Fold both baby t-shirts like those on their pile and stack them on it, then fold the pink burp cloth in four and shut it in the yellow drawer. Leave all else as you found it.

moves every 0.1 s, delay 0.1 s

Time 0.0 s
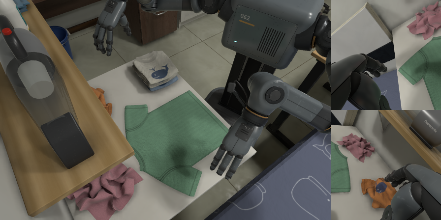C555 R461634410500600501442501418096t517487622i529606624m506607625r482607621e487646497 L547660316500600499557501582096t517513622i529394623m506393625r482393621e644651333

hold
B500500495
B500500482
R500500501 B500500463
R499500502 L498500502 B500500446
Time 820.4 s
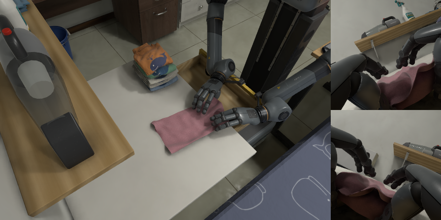C555 R544694380468565431453426452085t517498625i528598625m506600625r483596621e562642502 L555693363424565493560574529084t517503625i528404626m506400625r483403621e670635411

R504494504t500501499i500497500m500495500r500496500 L504495502t500499499i500500498m500504500r500505500
R504494504m500495500r500496500 L505495503i500503498
R505494504t500504499i500496500m500493500r500496500 L505494504t500496499i500505498m500505500r500505500
R505493504m500495500r500496500 L505493504t499496500i500500499m500505500r500504500
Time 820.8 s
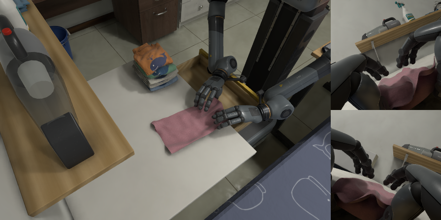C555 R545692381468565431453426452081t517498624i528595625m506596625r483593621e563642505 L557691364424565492560574529080t517502624i528407626m506404625r483407621e673634412

R505492504t500504500i500495500m500495500r500496500 L505493503t499495500i500504500m500505500r500505500
R504492503t500506500m500495500r500496500 L505494503t500495500i500505500m500505500r500504500
R503493503i499494500m500495500r500496500 L504494502t500496500m500505500r500505500
R502493502t500505500i500497500m500495500r500495500 L503493501t500496500i500504500m500505500r500505500
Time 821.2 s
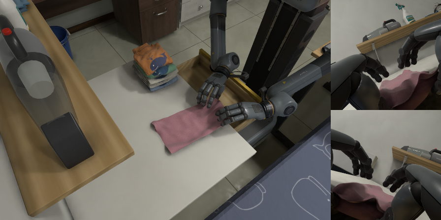C555 R547688383468565431453426452070t517503624i528590625m506590625r484588621e565641508 L559688366424565492560574529069t517497624i527412625m506410625r484413621e675632414

R502494502t500505500i500495500m500495500r500495500 L502494501t500495500i500505500m500505500r500505500
R501495501t500505500m500495500r500495500 L501495501i500505500m500505500r500504500
R501496501t500505500i500497500m500495500 L501497501t500496500i500505500m500505500
Rt500504500i500496500 L501498500t500496500i500503500
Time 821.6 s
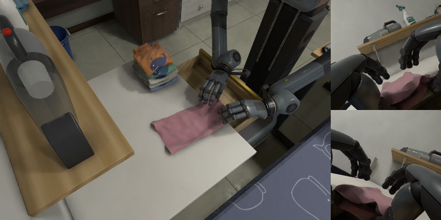C555 R548686383468565431453426452058t517510624i527585625m506583625r484582621e566641510 L560686366424565493560574529058t517491624i527417625m506417625r484419621e677631415

R500499500 Lt500496500i500502500r500504500
Rt500503500i500499500m500499500r500496500 Lt500490499i500505499m500503499r501506500
Rt500508499i500497499m500497499r500495500 Lt500499500i500501500m500501500r500501500
Rt499500500i500499500m500500499r500501500 Lt500501500i500499500m500499500r500497500
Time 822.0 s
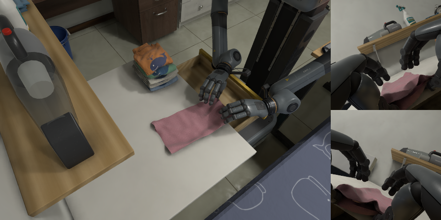C555 R548685383468565431453426452051t517513624i527581625m506580625r484580621e566641510 L560685366424565493560574529048t517485623i526422624m506420625r485423621e678631415

Rm500501500 Lm500499500
Rr500503500
Rt500498500 Li500499500
Rt500501500i500499500m500499500r500499500 Lt500498500i500501500m500501500r500501500
R500501500t500503500r501494500 Lt500497500r501506500
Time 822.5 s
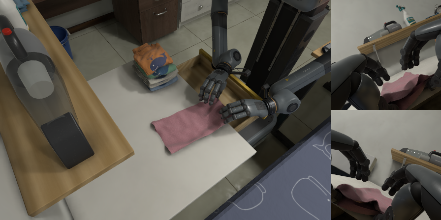C555 R548685383468565431453426452050t517514624i527580625m506580624r484580621e566641510 L560685366424565493560574529049t517486623i527421625m506420624r484420621e678631415

R501501501t501508500i500496500m500498500 L501501501t500499500r500502500
R501501501t500503500m500497500r500498500 L501502501t500496500i500505500m500505500r500504500
R501502502t500504500i499494500m500495500r500498500 L502502501i500502500m500501500r500503500
R501502501t500503500i499494500m500495500r500496500 L501502500t499500500r500501500
